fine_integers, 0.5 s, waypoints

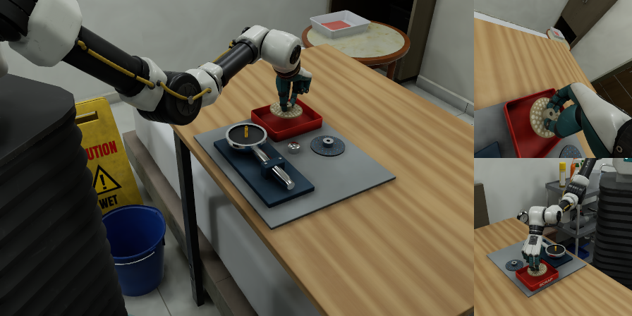R 622 -358 72, 0 0 -100, 100 3 0, 18, tips 15 29 124, 24 62 125, 6 62 126, -10 43 56, -22 42 50. Base. Camera -399 -722 696, 72 36 -60, 44 -90 -2
62195,-35834,7185,-21840,-22529,-16,1811,1529,2891,12406,2414,6203,12475,579,6200,12568,-1014,4335,5561,-2197,4175,5037,0,0,0

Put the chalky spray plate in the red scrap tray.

62037,-35847,4293,-21840,-22526,-15,304,1554,4129,12083,2314,5668,12303,573,5559,12337,-1027,4362,5547,-2142,4132,5071,5,-18,0
